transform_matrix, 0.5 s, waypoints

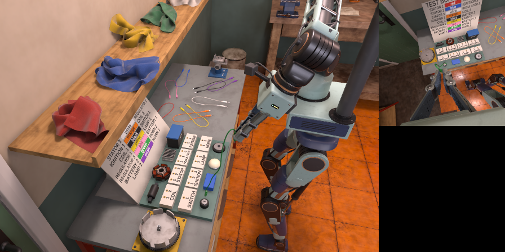R 232 479 1207, 45 3 -89, 8 -100 1, 8. Base. Camera 171 1042 1721, 26 -71 -66, -95 -32 -3
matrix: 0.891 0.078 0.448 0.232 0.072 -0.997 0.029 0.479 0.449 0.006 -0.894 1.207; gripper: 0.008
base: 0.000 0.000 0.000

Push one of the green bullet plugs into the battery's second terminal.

matrix: 0.891 0.078 0.448 0.233 0.072 -0.997 0.029 0.478 0.449 0.006 -0.893 1.207; gripper: 0.004
base: 0.001 -0.025 0.004
